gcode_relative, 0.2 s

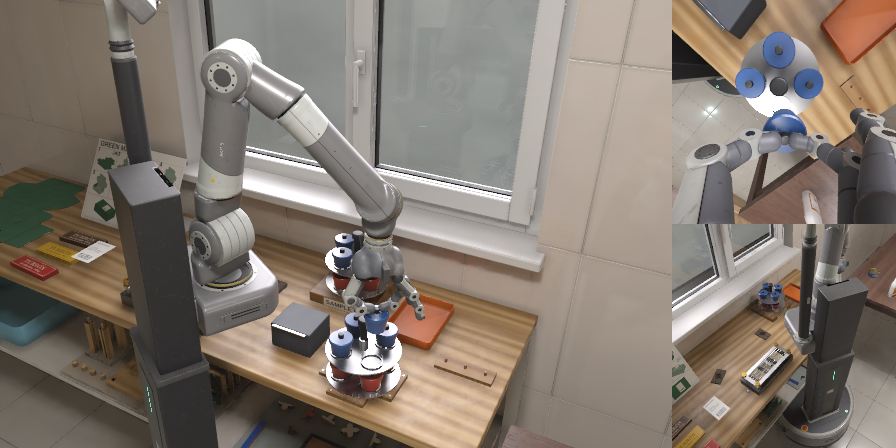R 321 -247 239, 0 0 -100, 96 -28 0, 7, tips 0 -15 157, 30 95 176, 0 15 160, -30 95 176. Base. Camera -344 -1212 1098, 44 76 -48, 86 -50 0

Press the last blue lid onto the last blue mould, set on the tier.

G91 G1 X-7.0 Y-0.2 Z-18.3 A0.2 B-0.2 C-5.4 S0.0
